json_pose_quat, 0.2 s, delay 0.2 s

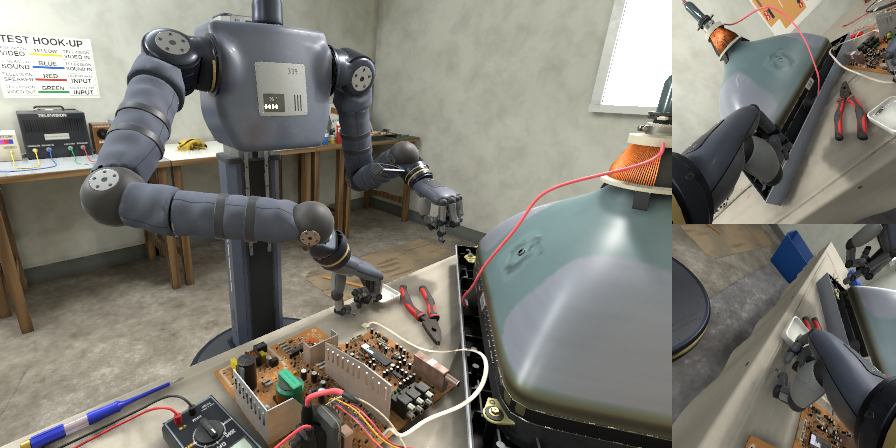R 454 -23 702, 14 -2 -99, -16 99 -4, 7, tips 17 32 106, 18 63 108, 6 44 74, -10 40 66, -22 39 60. L 435 225 802, 32 1 -95, -95 5 -32, 0, tips 21 -44 80, 18 -47 124, 6 -44 75, -10 -40 66, -22 -39 60. Base. Camera 955 -409 1108, -78 53 -34, 55 83 2
{"right": {"position": [0.454, -0.023, 0.702], "rotation": [0.071, -0.081, 0.994, -0.015], "gripper": 0.007, "thumb": [0.017, 0.032, 0.106], "index": [0.018, 0.063, 0.108], "middle": [0.006, 0.044, 0.074], "ring": [-0.010, 0.040, 0.066], "little": [-0.022, 0.039, 0.060]}, "left": {"position": [0.435, 0.225, 0.802], "rotation": [0.119, -0.681, 0.714, -0.110], "gripper": 0.000, "thumb": [0.021, -0.044, 0.080], "index": [0.018, -0.047, 0.124], "middle": [0.006, -0.044, 0.075], "ring": [-0.010, -0.040, 0.066], "little": [-0.022, -0.039, 0.060]}, "base": [0.000, 0.000, 0.000]}

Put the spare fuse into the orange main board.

{"right": {"position": [0.454, -0.024, 0.699], "rotation": [0.071, -0.080, 0.994, -0.015], "thumb": [0.017, 0.031, 0.107], "index": [0.017, 0.063, 0.107], "little": [-0.021, 0.040, 0.059]}, "left": {"index": [0.017, -0.047, 0.124], "middle": [0.006, -0.043, 0.074], "little": [-0.022, -0.038, 0.060]}}
